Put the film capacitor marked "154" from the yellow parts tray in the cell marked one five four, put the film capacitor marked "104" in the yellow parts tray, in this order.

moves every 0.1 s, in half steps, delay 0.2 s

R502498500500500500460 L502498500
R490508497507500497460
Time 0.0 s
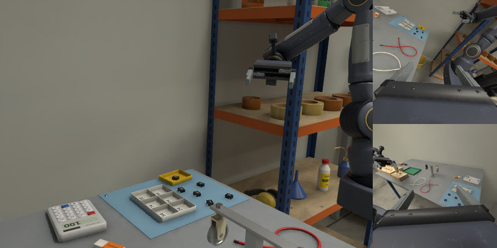C515 R558532497471528408404499530110e623472507 L616549385452541578567460562110e698483378

R469524489515502494460
R450540481523504491500
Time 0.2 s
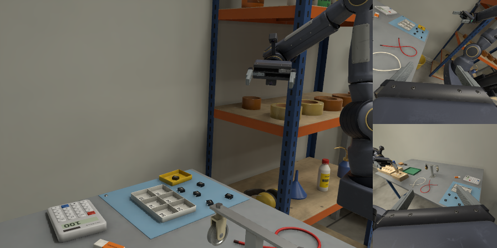C515 R558532497471529409405499530110e623472507 L616549384452541578567460562110e698483378

R438550479530506488460
R432558480534508487460
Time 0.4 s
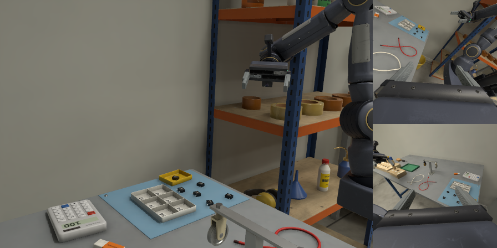C515 R553536495472536411405500530097e622472508 L616549384452541578567460562110e698483378

R426562481534508487460
R424566483534506487467
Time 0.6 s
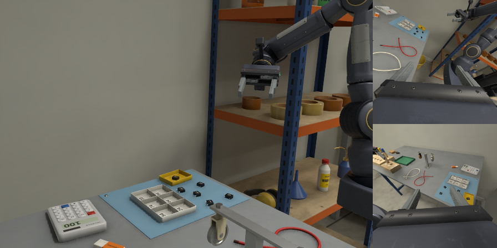C515 R546542493472548417405501532069e620472508 L616549384452541578567460562110e698483378

R423568487532506486500
R421572489530504488500
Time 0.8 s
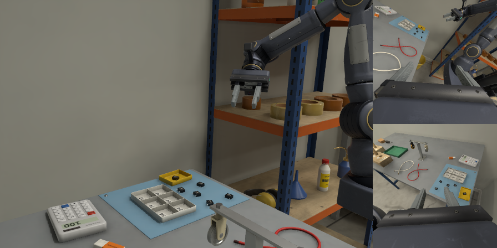C515 R538549490473559424406501534040e616473508 L616549384452541578567460562110e698483378

R423570491528504490500
R422572493527504492500
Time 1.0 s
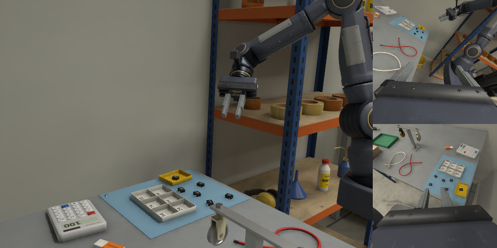C515 R529557488475569432407502536028e608474507 L616549384452541578567460562110e698483378

R424572495523502491500
R426572495521502493500
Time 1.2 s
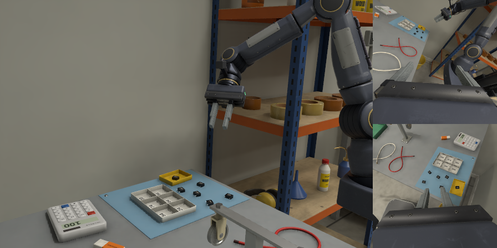C515 R520565487477577440407502537028e599476505 L616549384452541578567460562110e698483378

R426574495519502495500
R430572498517502494500
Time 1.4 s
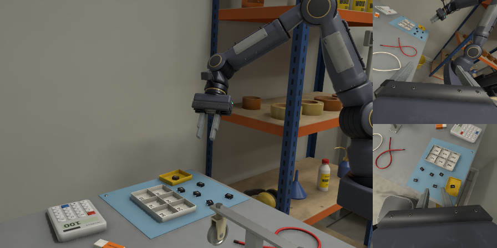C515 R512573487480582446407502537028e589480503 L616549384452541578567460562110e698483378

R434568498515502496500
R450552499512502498500
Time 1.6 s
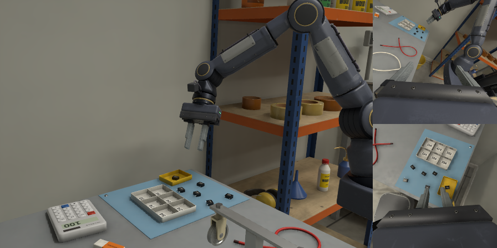C515 R503581486482586453407501538028e579485499 L616549384452541578567460562110e698483378

R467536501508500499500
R484518502504500501500
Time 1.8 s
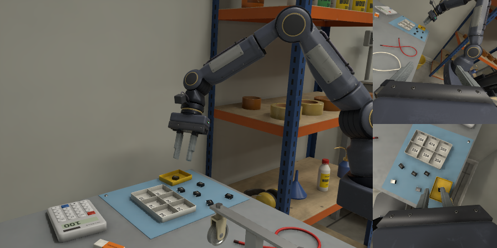C515 R496588485483589457408501538028e571491496 L615549385452541578567460562110e698483378

R494506501
hold
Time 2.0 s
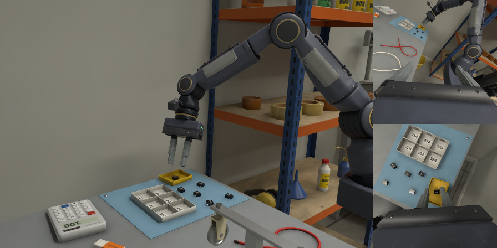C515 R493592485484590459408500538028e567495494 L616549385452541578567460562110e698483378

hold
hold
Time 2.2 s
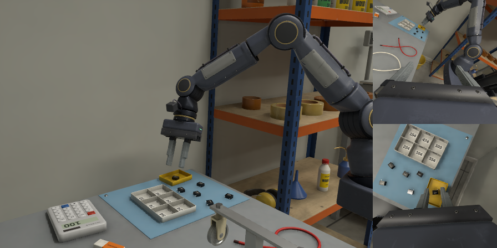C515 R492592485483590460408500539028e566496494 L616549385452541578567460562110e698483378

hold
hold
R506496501
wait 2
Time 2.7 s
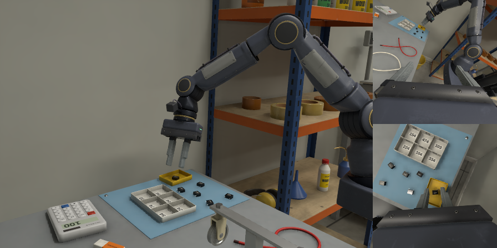C515 R492592485483590460408500539028e566496494 L616549385452541578567460562110e698483378

R502500500500500500496
R502514500
R502528498502502500500
